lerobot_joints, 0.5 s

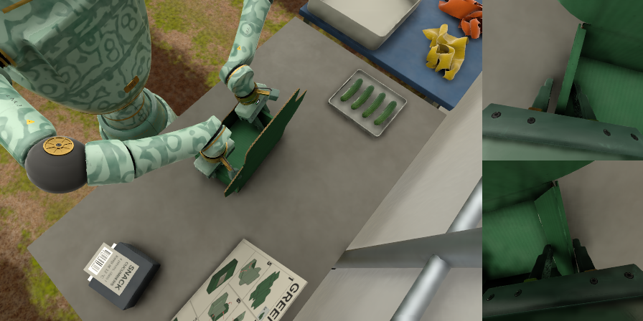R joints 101 12 -121 83 116 -71 93, 506 -63 45, 0 -1 -100, -8 -100 1, 36. L joints 93 30 -118 101 67 -74 110, 537 156 24, 46 8 -89, -1 -100 -10, 34. Torso joints 298. Base. Camera 709 -260 813, -19 31 -93, 84 54 1
{"right_j1.pos": 101.0, "right_j2.pos": 12.4, "right_j3.pos": -120.9, "right_j4.pos": 82.8, "right_j5.pos": 115.9, "right_j6.pos": -71.1, "right_j7.pos": 92.7, "right_grip.pos": 33, "left_j1.pos": 92.6, "left_j2.pos": 29.9, "left_j3.pos": -117.8, "left_j4.pos": 101.4, "left_j5.pos": 66.6, "left_j6.pos": -74.0, "left_j7.pos": 109.7, "left_grip.pos": 31, "t1.pos": 297.6, "forward.pos": 0.0, "left.pos": 0.0, "turn_left.pos": 0.0}

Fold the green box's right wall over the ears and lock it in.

{"right_j1.pos": 103.1, "right_j2.pos": 13.1, "right_j3.pos": -125.2, "right_j4.pos": 90.4, "right_j5.pos": 99.7, "right_j6.pos": -64.7, "right_j7.pos": 104.0, "right_grip.pos": 33, "left_j1.pos": 90.9, "left_j2.pos": 29.9, "left_j3.pos": -118.2, "left_j4.pos": 100.2, "left_j5.pos": 62.8, "left_j6.pos": -72.6, "left_j7.pos": 110.6, "left_grip.pos": 31, "t1.pos": 296.8, "forward.pos": 0.0, "left.pos": 0.0, "turn_left.pos": 0.0}
